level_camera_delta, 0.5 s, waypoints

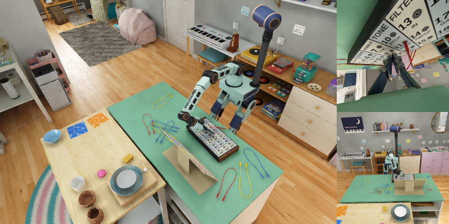R 248 1249 1071, 73 69 -1, 1 0 100, 8. Base. Camera 1342, -4 68 73, 100 6 0

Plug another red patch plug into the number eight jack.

R500508500500500500493 B500500500
